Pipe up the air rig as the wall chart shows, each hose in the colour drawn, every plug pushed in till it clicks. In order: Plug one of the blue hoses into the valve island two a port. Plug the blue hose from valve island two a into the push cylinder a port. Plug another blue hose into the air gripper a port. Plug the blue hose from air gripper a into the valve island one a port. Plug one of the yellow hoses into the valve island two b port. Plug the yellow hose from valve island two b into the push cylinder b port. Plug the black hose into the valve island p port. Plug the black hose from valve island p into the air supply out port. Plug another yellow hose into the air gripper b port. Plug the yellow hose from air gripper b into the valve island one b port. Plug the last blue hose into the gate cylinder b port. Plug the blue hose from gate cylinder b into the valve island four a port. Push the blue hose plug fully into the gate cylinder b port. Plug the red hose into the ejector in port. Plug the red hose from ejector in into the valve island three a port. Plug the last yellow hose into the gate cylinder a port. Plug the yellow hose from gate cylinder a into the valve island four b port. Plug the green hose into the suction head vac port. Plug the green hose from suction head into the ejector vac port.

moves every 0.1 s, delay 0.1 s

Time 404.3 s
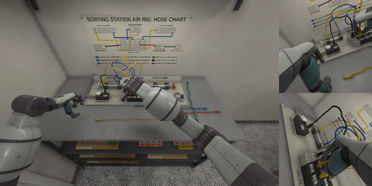C545 R481646398516591539435480574004t521543653i534572654m509562654e582634299 L409642350526596507506506400035t523480640i523404641m509446592e378644220 E500545

Rt501512496i499492497m499497498
Ri498491497
Rt502512496m500498499
Ri498491497m500498499
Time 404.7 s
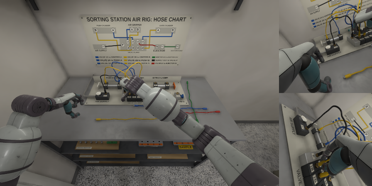C545 R481646398516591539435480574000t521546652i534572655m508560652e582634299 L409642350526596507506506400035t523480640i523404641m509446592e378644220 E500545

Rt502513496i498490497
Rm500498499
Rt502514496m500497499
Rt503515495i498489496
Rt503516495m500497499
Rt503517494i498488496m499496498
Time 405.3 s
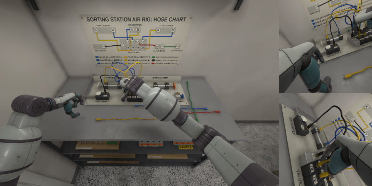C545 R481646398516591539435480574000t521546653i534572655m509559652e582634299 L409642350526596507506506400035t523480640i523404641m509446592e378644220 E500545

Ri497488496
Rt503518494i497487496
Rm500496498
Rt503519494
Rt504520493i497486495m500495498
Rt503522492i497487495
